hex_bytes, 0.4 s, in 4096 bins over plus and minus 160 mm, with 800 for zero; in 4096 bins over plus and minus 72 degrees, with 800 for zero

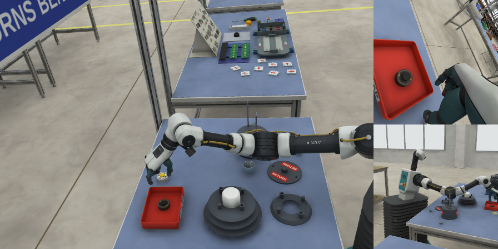R -199 838 918, -8 99 15, -87 0 -49, 37, tips 15 11 124, 15 83 126, 7 43 74, -10 40 65, -21 39 60. Base. Camera 923, -7 56 83, 99 12 0

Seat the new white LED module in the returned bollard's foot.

5286CF95F8587FB9D79DC800800800800800800800800800800800800800800800800800800
